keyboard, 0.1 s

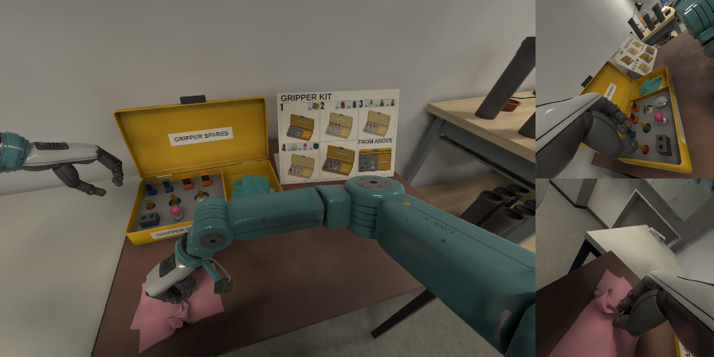R -190 479 164, -1 100 -1, -96 -1 -28, 1, tips 14 32 124, 21 48 125, 3 48 125. L -355 312 332, 11 98 13, -64 17 -75, 20, tips 15 -29 124, 21 -65 126, 4 -64 125. Base. Head -14 41. Camera 494, 0 66 75, 100 0 0

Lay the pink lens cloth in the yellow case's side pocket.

R> x1
